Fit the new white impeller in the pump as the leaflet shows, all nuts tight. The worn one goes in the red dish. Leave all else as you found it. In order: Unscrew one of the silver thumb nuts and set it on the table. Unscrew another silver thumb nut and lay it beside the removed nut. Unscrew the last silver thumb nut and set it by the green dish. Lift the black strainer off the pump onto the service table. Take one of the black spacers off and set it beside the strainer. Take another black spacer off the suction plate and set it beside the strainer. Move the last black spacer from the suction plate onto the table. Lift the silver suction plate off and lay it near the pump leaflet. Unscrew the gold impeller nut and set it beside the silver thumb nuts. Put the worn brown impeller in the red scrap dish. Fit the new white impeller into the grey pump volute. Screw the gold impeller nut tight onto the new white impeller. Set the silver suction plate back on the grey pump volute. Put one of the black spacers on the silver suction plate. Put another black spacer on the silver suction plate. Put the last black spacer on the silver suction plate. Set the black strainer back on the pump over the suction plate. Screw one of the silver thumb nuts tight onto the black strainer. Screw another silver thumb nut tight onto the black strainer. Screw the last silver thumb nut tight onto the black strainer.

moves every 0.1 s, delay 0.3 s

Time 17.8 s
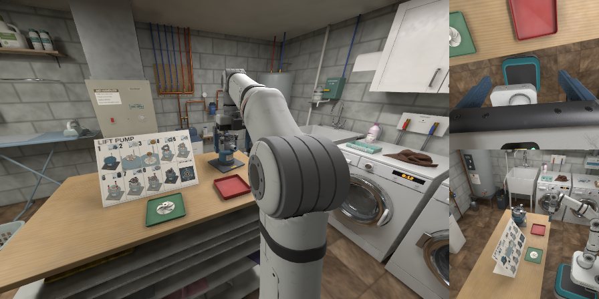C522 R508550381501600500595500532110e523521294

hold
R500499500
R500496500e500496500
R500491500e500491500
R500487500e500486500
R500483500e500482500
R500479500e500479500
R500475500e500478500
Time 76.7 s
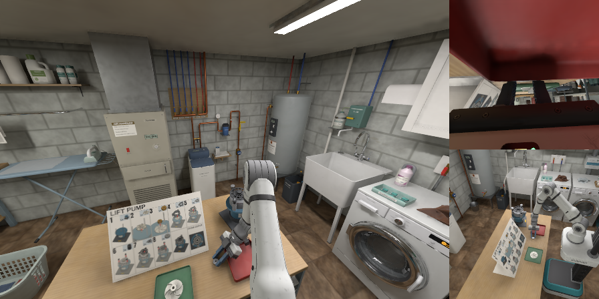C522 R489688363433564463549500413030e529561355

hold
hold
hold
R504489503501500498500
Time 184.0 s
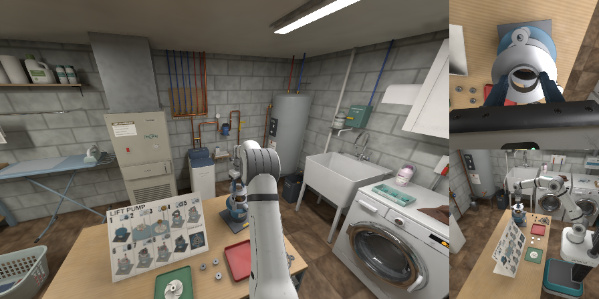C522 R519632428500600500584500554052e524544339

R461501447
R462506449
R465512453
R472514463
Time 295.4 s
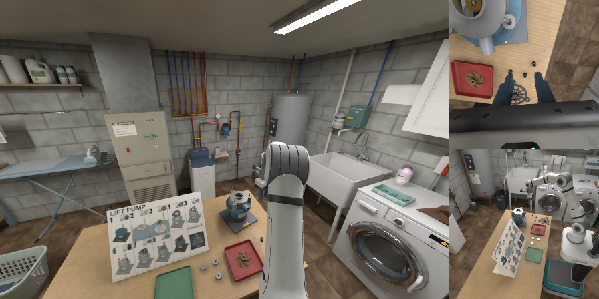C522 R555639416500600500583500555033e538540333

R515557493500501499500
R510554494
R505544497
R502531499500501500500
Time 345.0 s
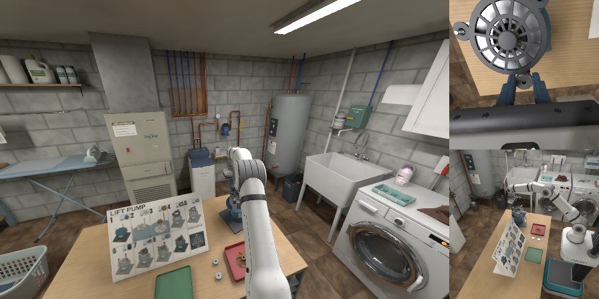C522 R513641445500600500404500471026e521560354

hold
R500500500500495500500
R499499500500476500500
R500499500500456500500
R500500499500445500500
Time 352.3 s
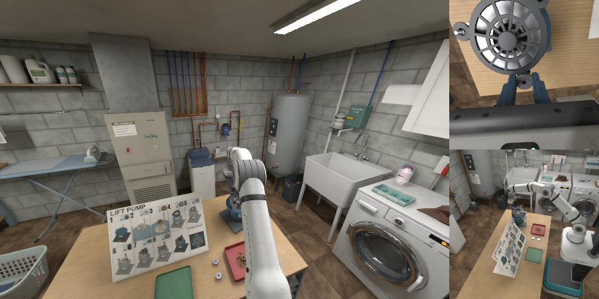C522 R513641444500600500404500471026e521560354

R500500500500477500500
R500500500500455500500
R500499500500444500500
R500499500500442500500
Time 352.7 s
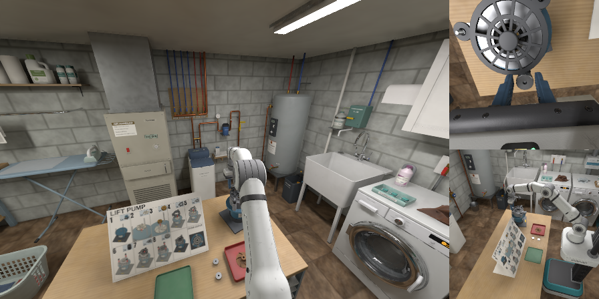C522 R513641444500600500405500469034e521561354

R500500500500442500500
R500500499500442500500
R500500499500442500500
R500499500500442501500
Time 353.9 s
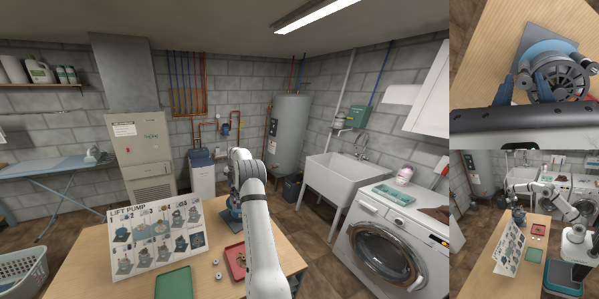C522 R513641445500600500590500457034e521560354

R500500500500442500500
R500500499501442500500
R500500499501442500500
R500499500500442500500
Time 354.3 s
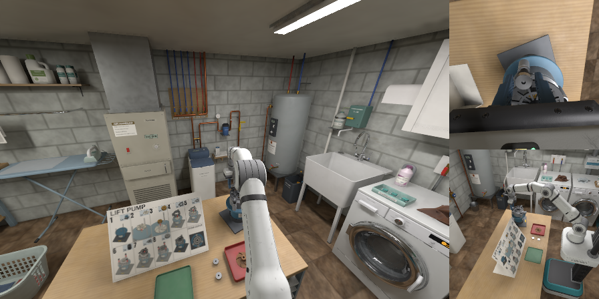C522 R513641445500600500592500538034e521561354

R500500500500442499500
R500500500501442500500
R500500499501442500500
R501499500500442500500
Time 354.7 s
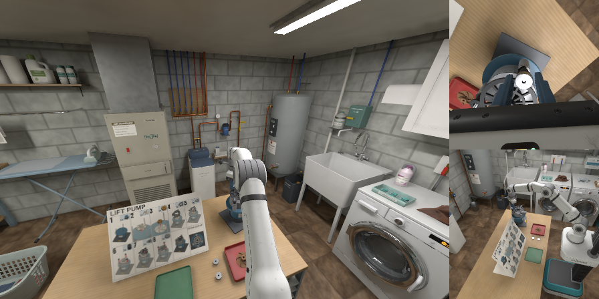C522 R513641445500600500534500594034e521561354

R500500500500442499500
R500500500500442500500
R500499500500442500500
R500499500500446500466
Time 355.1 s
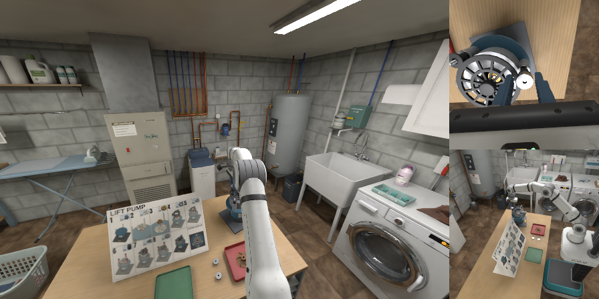C522 R513641445500600500453500588034e521560354

R500500500500465500500
R500500499500486500500
hold
R501500499500504500500
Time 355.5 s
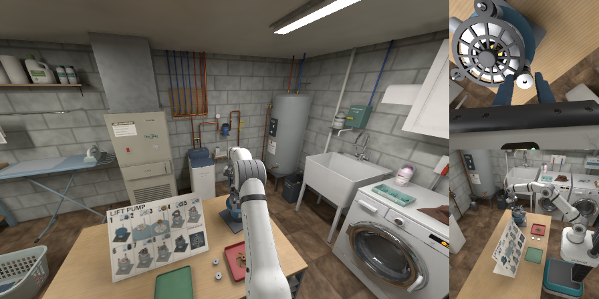C522 R513641445500600500403500526034e521561354

R501500499500524500500
R501500499500545500500
R501500499500556500500
R501501499500559500500
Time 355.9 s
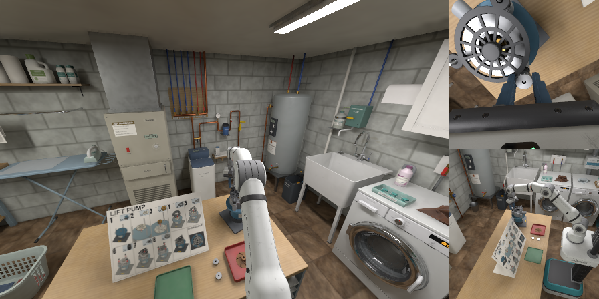C522 R513641445500600500401500515026e521561354

R500501499500559500500
R500501500500559500500
R500500500500559500500
R500500500500559500500
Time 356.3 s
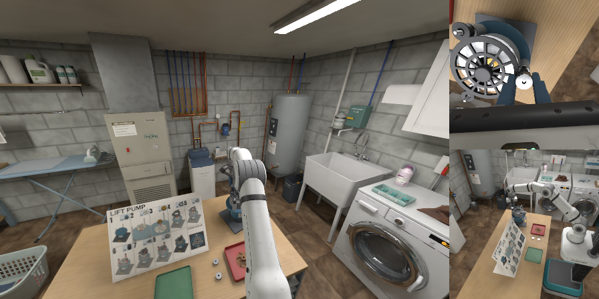C522 R513641445500600500435500576026e521561354

R500500500500558500500
R500500500500558500500
R500500500500558500500
R500500500500558500500
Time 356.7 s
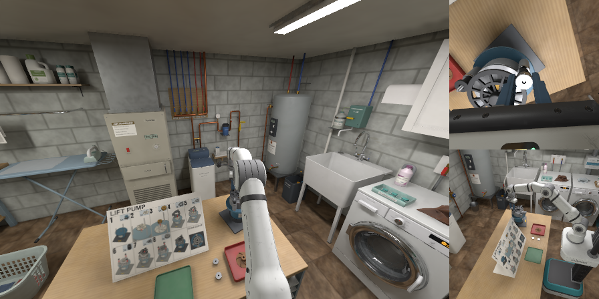C522 R513641445500600500514500599026e521561354

R500500500500558500500
R500500500500558501500
R501500501500558501500
R501500501500558500500
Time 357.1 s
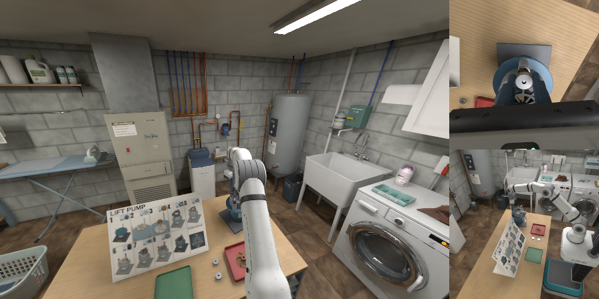C522 R513641444500600500582500557026e521560354

R501500501500558500500
R501500501500558501500
R501500501500558501500
R501500500500559500500
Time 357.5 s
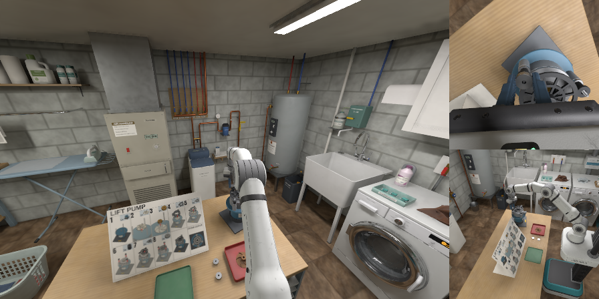C522 R513641445500600500597500477026e521560354

R501500500500559500500
R501500500500558500500
R501500500500558500500
R501500500500558500500
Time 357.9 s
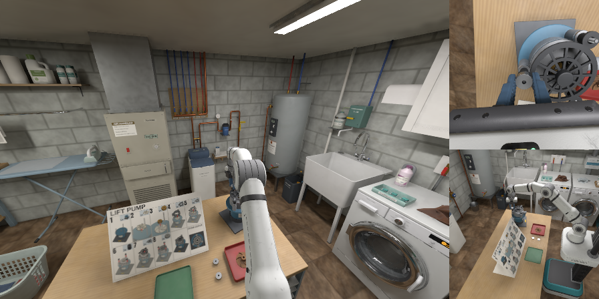C522 R512641444500600500548500412026e521561354

R501500500500558500500
R501500500500558500500
R501500500500558500500
R501500500500554501500
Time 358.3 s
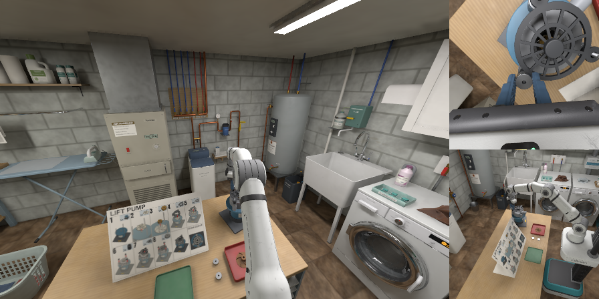C522 R512641445500600500467500405026e521561354

R501500499500535501500
R501500499500514500500
hold
hold
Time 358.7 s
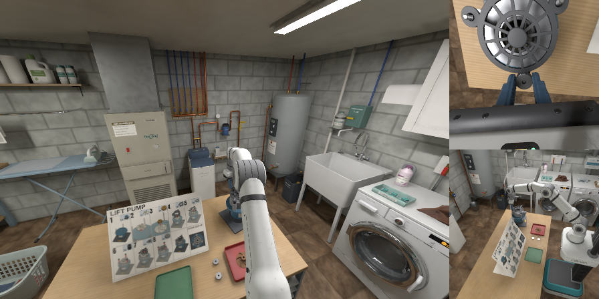C522 R512641445500600500409500459026e521561354

R501500499499500500510
R501500499499500500508
hold
hold
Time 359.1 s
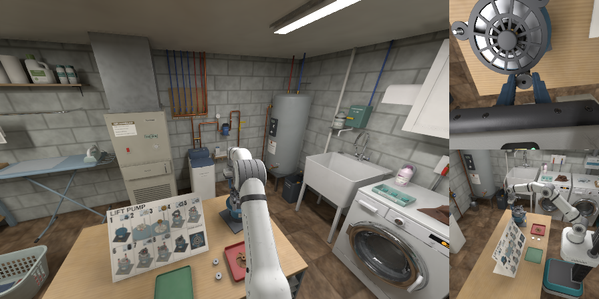C522 R512641445500600500404500470026e521560354

hold
hold
hold
hold
R500499500500496500500
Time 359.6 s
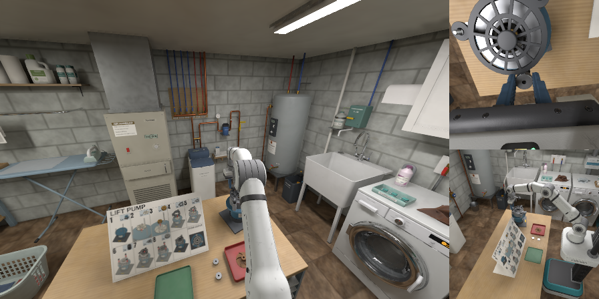C522 R513641444500600500404500471030e521561354

R500499500500475500500
R500500500501453500500
R500500500501441500500
R500499500500439500500
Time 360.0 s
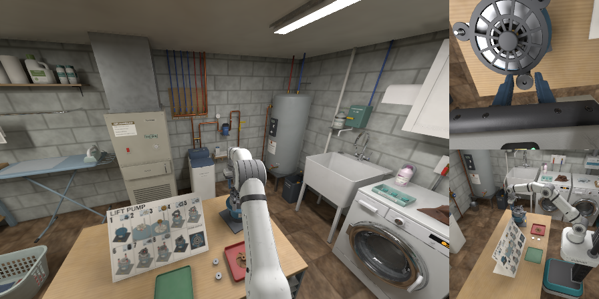C522 R513641444500600500405500469034e521561354

R500500500500439500500
R500500500500439500500
R500500499500439500500
R500500499500439500500
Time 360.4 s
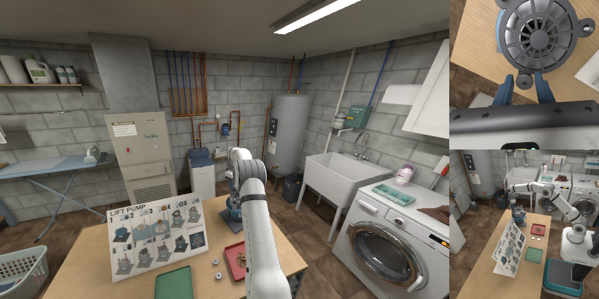C522 R513641445500600500452500412034e521560354

R500500500500439500500
R500499500500439500500
R500500500501439500500
R500500500501439500500
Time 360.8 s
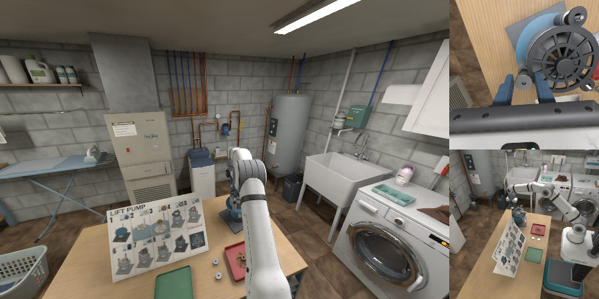C522 R513641444500600500537500407034e521561354

R500500500500439500500
R500500500500439499500
R500500500500439500500
R500499500500439500500
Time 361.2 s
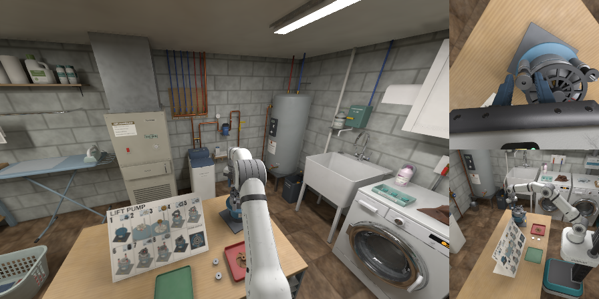C522 R513641445500600500595500469034e521560354

R501500500500439500500
R500500500501439500500
R500500499501439500500
R500499499500443500466
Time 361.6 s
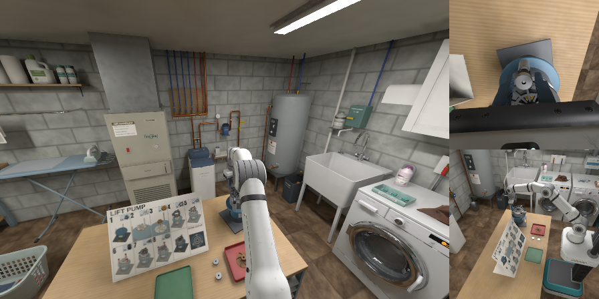C522 R513641445500600500585500553034e521561354

R500499500500463500500
R500500500500485500500
R500500500
hold
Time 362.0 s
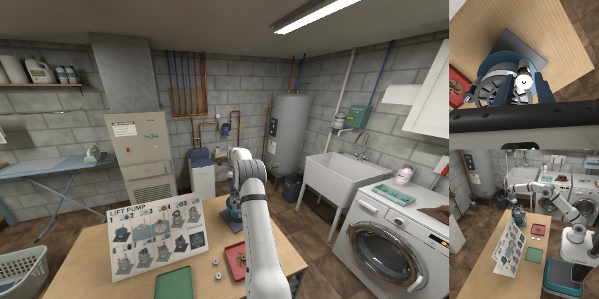C522 R513641444500600500515500599031e521560354

hold
R500500500500504500500
R500500500500523500500
R500500500500544500500
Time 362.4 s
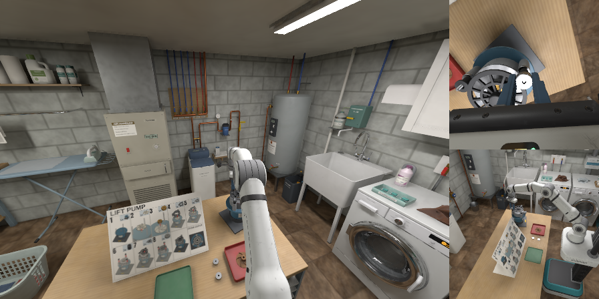C522 R513641445500600500502500600024e521561354

R500500500500555500500
R500500500500557500500
R500500500500557500500
R500500500500557500500
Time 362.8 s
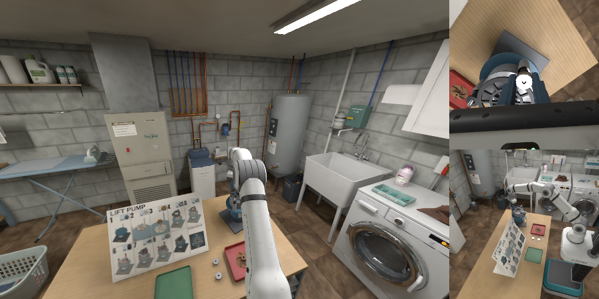C522 R513641444500600500542500591024e521561354

R500500500499557500500
R501500500499557500500
R501500501499558500500
R501500501500558500500
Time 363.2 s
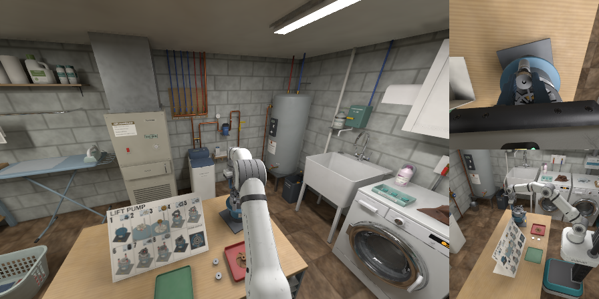C522 R512641444500600500595500531024e521560354

R501500501500558500500
R501500501500558500500
R501500500500558500500
R501500500500559500500
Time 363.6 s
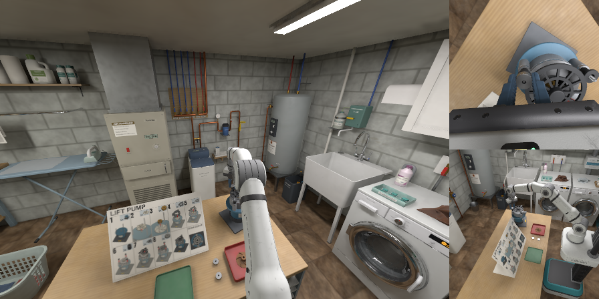C522 R512641444500600500588500452024e521561354

R501500500500560500500
R500500500500556500500
R500500500500536500500
hold
